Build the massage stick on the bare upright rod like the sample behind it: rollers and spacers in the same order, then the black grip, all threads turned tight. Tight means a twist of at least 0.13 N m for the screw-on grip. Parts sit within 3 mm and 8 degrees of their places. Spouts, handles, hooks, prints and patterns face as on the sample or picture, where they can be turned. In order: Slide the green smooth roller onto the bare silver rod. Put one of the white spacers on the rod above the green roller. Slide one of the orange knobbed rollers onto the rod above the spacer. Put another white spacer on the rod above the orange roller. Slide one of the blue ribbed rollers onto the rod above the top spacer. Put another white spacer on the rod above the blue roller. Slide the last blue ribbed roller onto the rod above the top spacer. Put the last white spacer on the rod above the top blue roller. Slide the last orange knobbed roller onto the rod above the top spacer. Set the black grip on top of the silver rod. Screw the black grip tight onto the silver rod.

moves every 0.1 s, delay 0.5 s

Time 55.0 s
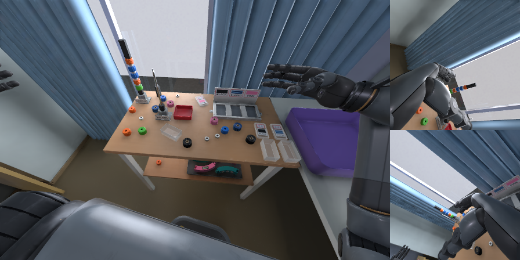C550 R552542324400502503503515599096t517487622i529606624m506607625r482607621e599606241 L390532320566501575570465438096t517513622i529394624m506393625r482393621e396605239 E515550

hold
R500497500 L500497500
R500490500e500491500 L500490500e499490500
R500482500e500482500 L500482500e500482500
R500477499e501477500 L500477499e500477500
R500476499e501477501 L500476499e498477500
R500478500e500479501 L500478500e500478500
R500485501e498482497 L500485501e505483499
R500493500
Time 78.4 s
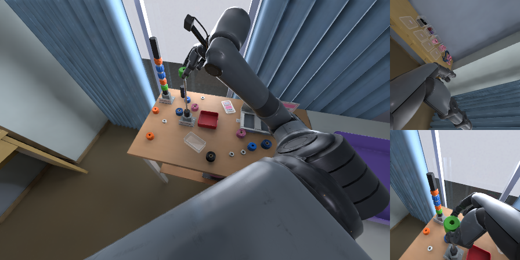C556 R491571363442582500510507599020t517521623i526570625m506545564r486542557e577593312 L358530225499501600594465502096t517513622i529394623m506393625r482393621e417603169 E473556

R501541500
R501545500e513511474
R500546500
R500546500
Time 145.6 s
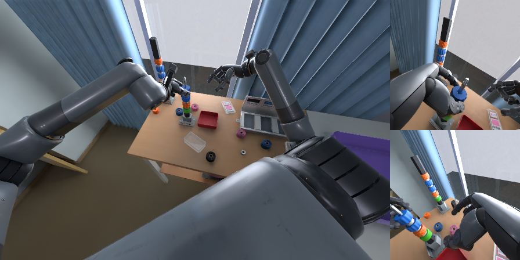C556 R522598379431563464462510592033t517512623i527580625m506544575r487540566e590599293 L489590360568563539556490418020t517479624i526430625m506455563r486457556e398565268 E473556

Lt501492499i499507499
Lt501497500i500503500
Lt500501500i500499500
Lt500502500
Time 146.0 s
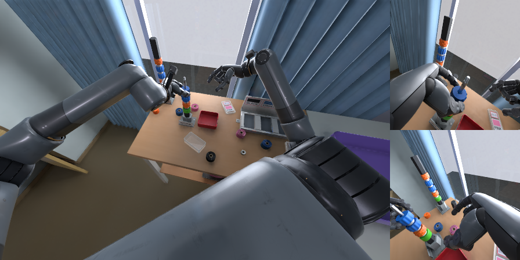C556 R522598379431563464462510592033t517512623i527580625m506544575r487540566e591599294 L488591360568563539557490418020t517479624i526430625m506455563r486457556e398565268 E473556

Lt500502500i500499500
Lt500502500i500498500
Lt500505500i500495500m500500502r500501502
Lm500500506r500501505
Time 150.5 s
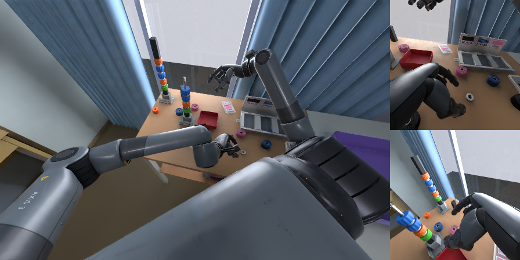C556 R522597379431563464462510592033t517512623i527580625m506544575r487540566e591599293 L544632312568573491500488401026t517483624i526426625m506456574r487459566e424583276 E473556

L506508500
L503506499
L501504500
L501502500
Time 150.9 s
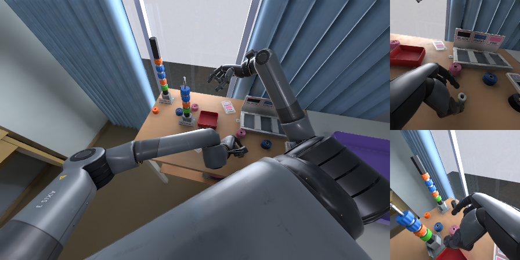C556 R522597378431563464462510592033t517512623i527580625m506544575r487540566e590599293 L552638312568573491500488401018t517478623i526430625m506456575r487460566e433586276 E473556

hold
Li500499500
hold
Lt500497500i500502500
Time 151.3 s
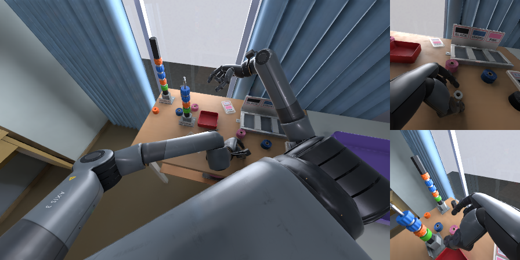C556 R522597378431563464462510592033t517512623i527580625m506544575r487540566e590599293 L555642312568573491500488401020t517479624i526428625m506456575r487460567e435588276 E473556

Lt500495500i500504500
Lt500495500
Lt500495500i500504500
Lt500495500i500504500
Lt499495499i499504500
Lt499494499i499504500
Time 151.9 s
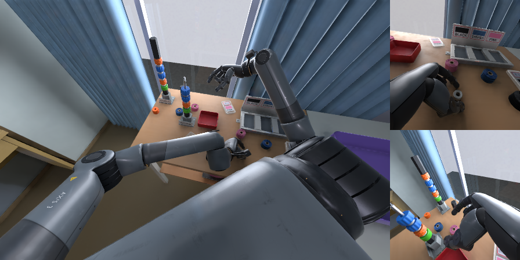C556 R522597379431563464462510592033t517512623i527580625m506544575r487540566e591599294 L555642312568573491500488401018t517477624i526430625m506456575r487460567e436588276 E473556

Li500504500
Lt499498500
Lt500496499i500503499m500500499r500500499
L499500501t500493498i500506498m500500497r500500497
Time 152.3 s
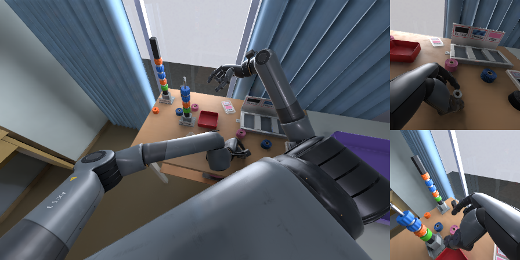C556 R522597379431563464462510592033t517512623i527580625m506544575r487540566e591599294 L555642312568573491500488401011t518474624i525435625m506456575r487460567e436588276 E473556

L498496502
L497491503m500500497r500500497
L494483505500499500500t501496499i500504499m500500497r500500497
L490477507500498500500m500500497r500500497
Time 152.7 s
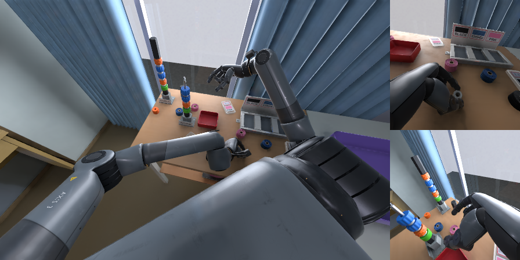C556 R522597379431563464462510592033t517512623i527580625m506544575r487540566e591599294 L555642312568573491500488401009t518473624i525438625m506456575r487460567e436588276 E473556

L483471512500495500500m500500497r500499498
L478467516500492500500
L473465518500489500500e482492500
L469465520500487500500
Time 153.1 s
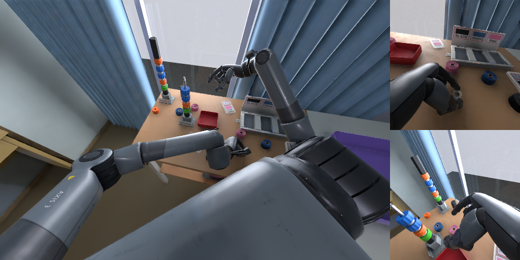C556 R522597378431563464462510592033t517512623i527580625m506544575r487540566e590599293 L554638314568573492501488401008t517471623i525438625m506456571r487460563e434586276 E473556

L467466521500486500500t501495499
L466466521500486500500t501494499i499505498
L465466520500486500500i499506498m500500499r500500499
L464467519500486500500t501493499m500500498r500499498
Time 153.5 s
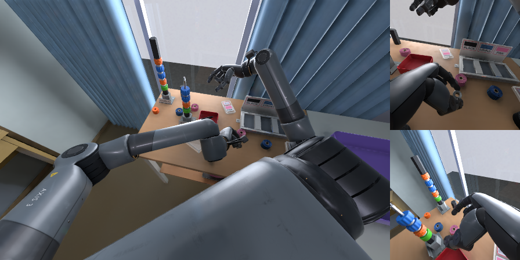C556 R522597378431563464462510592033t517512623i527580625m506544575r487540566e591599293 L546626319568573498510488401008t517472623i525438625m506456568r487459561e429582278 E473556

L464468519500486500500
L464468518500486500500m500500498e487488498
L463468518500486501500r500500499e487489497
L463468517500486501500
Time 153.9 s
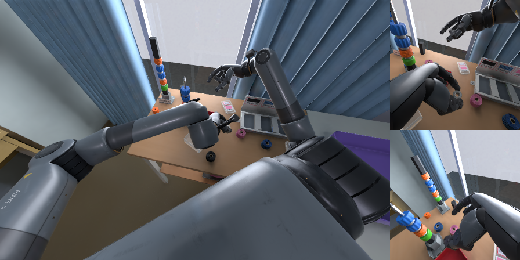C556 R522597379431563464462510592033t517512623i527580625m506544575r487540566e591598294 L532611329567573512530488406008t517471623i525438625m506456568r487459561e421577277 E473556

L462468516500486500500
L461468515500486500500t502494499
L461468514500486500500
L462468513500486500500
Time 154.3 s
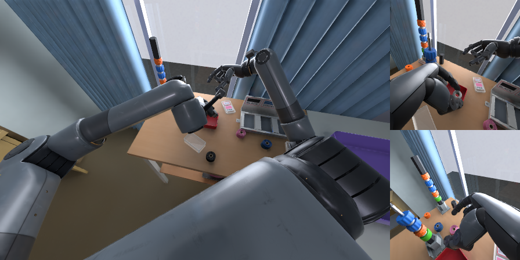C556 R522597378431563464462510592033t517512623i527580625m506544575r487540566e591599293 L513595339563573528552488415008t517471624i525438624m506456566r487458559e412570276 E473556

L468472512500488500500t502495499i500505499m500500501r500500501
L474476511500489501500i500504499e498490501
L483482510500492501500t501496499m500500502r500501502e500493502
L492488509500495500500
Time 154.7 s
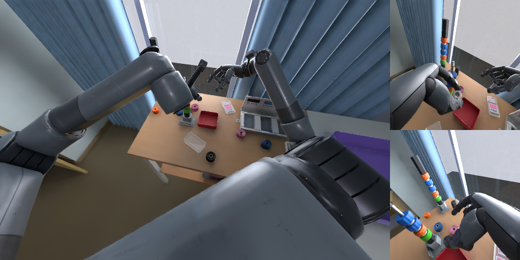C556 R522598379431563464462510592033t517512623i527580625m506544575r487540566e591599293 L499583345556573539567488426008t517471624i525438624m506456565r487458558e408565275 E473556

L497494506500497500500m500500502
L500498502
hold
hold
